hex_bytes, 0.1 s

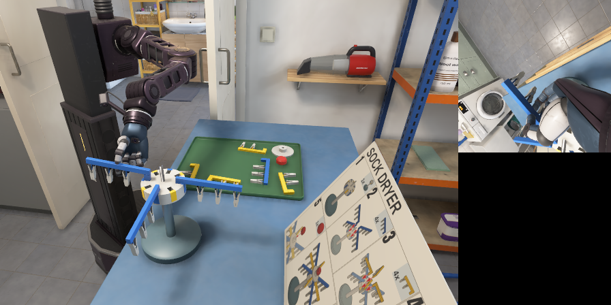R -235 355 527, 2 4 -100, -17 98 4, 4, tips 15 26 91, 16 46 92, 6 37 54, -8 36 48, -18 35 44. Base. Camera 556, -1 52 86, 100 1 0

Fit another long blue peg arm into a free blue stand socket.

80080B8017C17E4844FE9800800800800800800800800800800800800800800800800800800
